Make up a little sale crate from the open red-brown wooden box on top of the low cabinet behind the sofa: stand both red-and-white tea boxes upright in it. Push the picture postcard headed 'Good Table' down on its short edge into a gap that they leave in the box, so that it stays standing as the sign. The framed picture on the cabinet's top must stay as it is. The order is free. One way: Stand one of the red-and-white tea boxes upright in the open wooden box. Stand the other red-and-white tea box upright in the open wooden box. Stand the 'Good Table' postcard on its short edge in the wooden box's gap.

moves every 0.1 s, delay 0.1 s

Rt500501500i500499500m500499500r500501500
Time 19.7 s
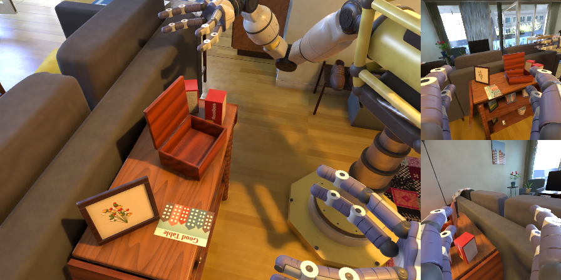C546 R474628511424507435435508576202t529383735i529616735m471616735r471384735e607711601 L546623314415507552552514584202t529617735i529383734m471383734r471617734e691709265

R500502497502498500500t500512500i500488500m500488500r500512500
R500504493504495500500
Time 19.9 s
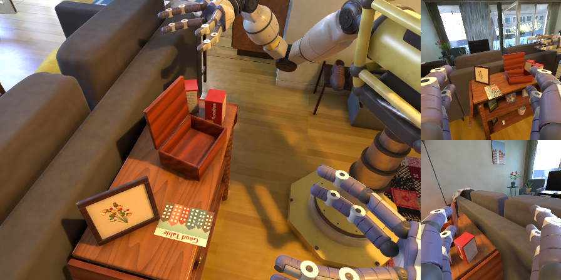C546 R474628511425507435435507576202t529385735i529615735m471615735r471385735e607711601 L546623314415507552552514584202t529617735i529383734m471383734r471617734e691709265

R501507489507492499500t500510499i500489499m500489499r500511499
R501511485509489499500t500506499i500490499m500490499r500510499
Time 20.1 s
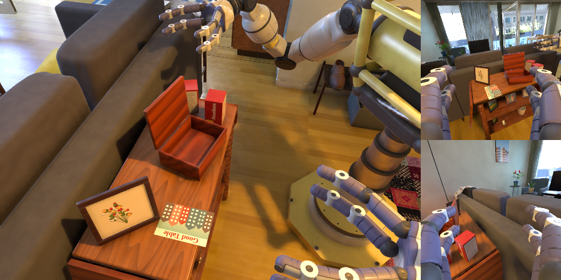C546 R474629509428510432432504573184t529395735i529605735m471605735r471395735e606709602 L546623314415507551552514584202t529617735i529383734m471383734r471617734e691709265

R501512482511487499500t500505500i500489500m500489500r500511500
R501512481511486499500t500506500i500488500m500488500r500512500
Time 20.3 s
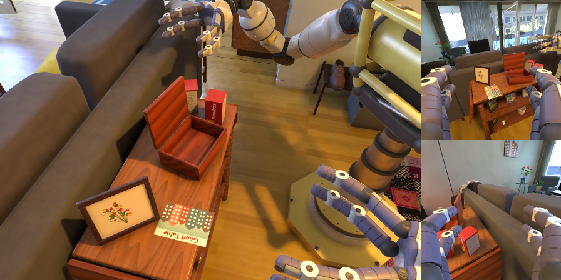C546 R475632505434515427426500567173t529399734i529598734m471598734r471402734e604704606 L546623313415507551552514584202t529617735i529383734m471383734r471617734e691709265

R502512481511486499500t500508500i500488500m500488500r500512500
R502514481511485498500t500508500i500488500m500488500r500512500
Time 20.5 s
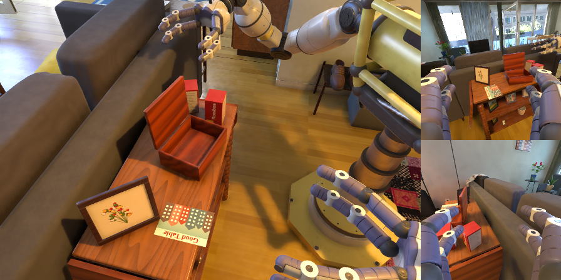C546 R475635500442522421419495558162t529403734i529591735m471591735r471409735e600698610 L546623313415507551552514584202t529617735i529383734m471383734r471617734e691709265

R502514481511485498500t500508500i500488500m500488500r500512500
R501514481511485498500t500508500i500488500m500488500r500512500
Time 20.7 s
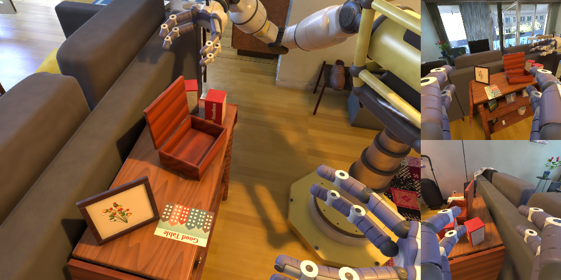C546 R476638496451529418413491548149t529409734i529583734m471583734r471417734e595692613 L546623314415507551552514584202t529617735i529383734m471383734r471617734e691709265

R501515481511485498500t500509500i500488500m500488500r500512500
R501515482510485498500t500510500i500488500m500488500r500512500
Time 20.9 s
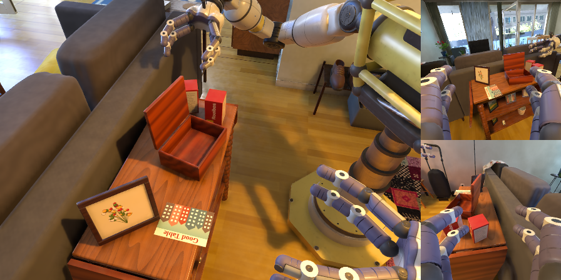C546 R477642492461536415408488537136t529414734i529576734m471576734r471424734e588685615 L546623314415507551552514584202t529617735i529383734m471383734r471617734e691709265

R502515482509485498500t500510500i500495500m500495500r500505500
R502515483509486498500t500510500i500495500m500495500r500505500
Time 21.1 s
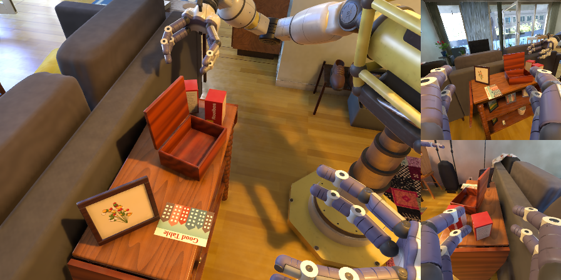C546 R478646488472543414404487525122t529421734i529568734m471568734r471432734e582680615 L546623314415507551552514584202t529617735i529383734m471383734r471617734e691709265

R502512486507489498500t500510500i500496500m500496500r500504500
R501508490505493499500t500511500
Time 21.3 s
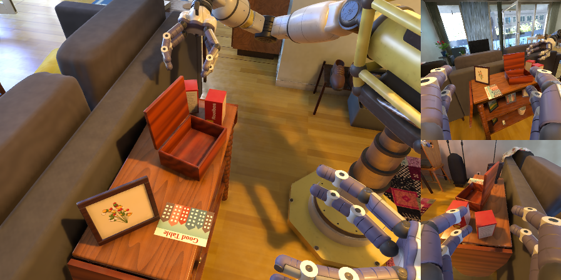C546 R479648485479547414402487517117t529425734i529568734m471568734r471432734e575676613 L546623314415507551552514584202t529617735i529383734m471383734r471617734e691709265

R501505495503496499500t500503500i500492500m500492500r500508500
Rt500512499i500478498m500478498r500522498
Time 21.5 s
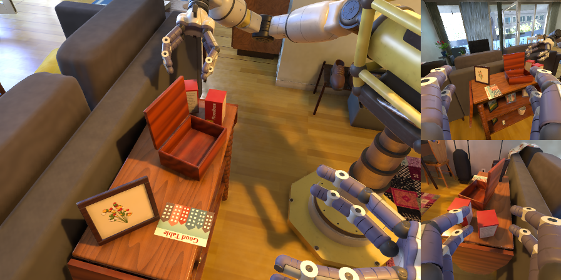C546 R479651482486551415401488509105t529434734i529564734m471564734r471436734e571674611 L546623314415507551552514584202t529617735i529383734m471383734r471617734e691709265

Rt500506500i500493500m500493500r500507500
Rt500501500i500507500m500507500r500493500
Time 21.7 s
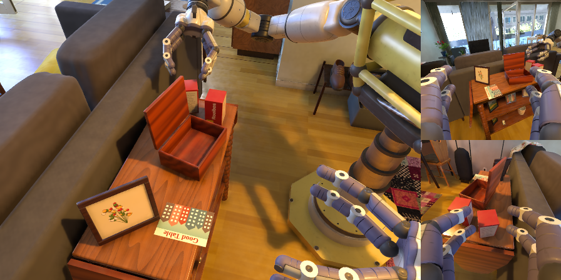C546 R479651482487552415401488509095t529436734i529557734m471557734r471443734e570674610 L546623314415507551552514584202t529617735i529383734m471383734r471617734e691709265

hold
hold
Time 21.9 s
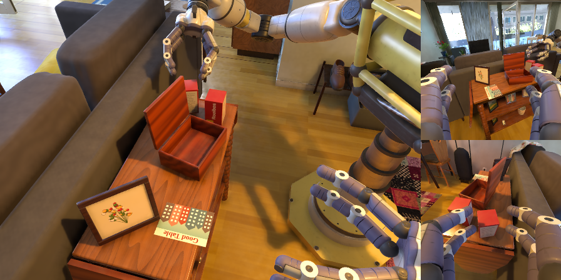C546 R479651482486552415401488509094t529438734i529558734m471558734r471442734e570674610 L546623313415507552552514584202t529617735i529383734m471383734r471617734e691709265

hold
R501506491t500505500i500495500m500495500r500505500
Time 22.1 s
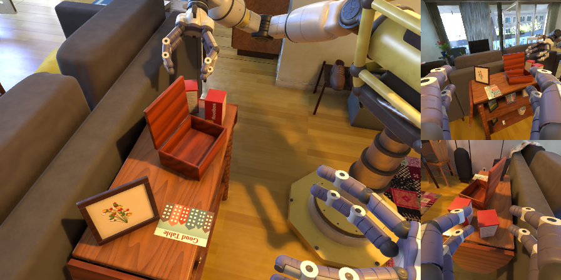C546 R479651482486552416401488509100t529437734i529563734m471563734r471437734e570674610 L546623313415507552552514584202t529617735i529383734m471383734r471617734e691709265

R501512483
R502516478t500505500
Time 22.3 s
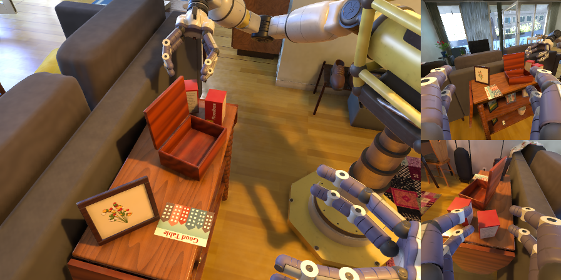C546 R480653480486552416401488509096t529440734i529561734m471561734r471439734e570674610 L546623314415507552552514584202t529617735i529383734m471383734r471617734e691709265

R502515479t500503500i500496500m500496500r500504500
R502514480t500509499i500487499m500487499r500513499
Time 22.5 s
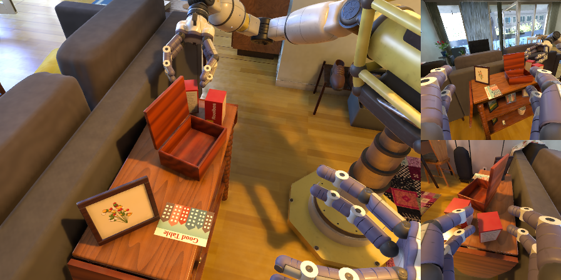C546 R480656475486552416401488509090t529442734i529558734m471558734r471442734e569676608 L546623314415507552552514584202t529617735i529383734m471383734r471617734e691709265

R502511483t500503500i500496500m500496500r500505500
R501506491t500498501i500503501m500503501r500497501
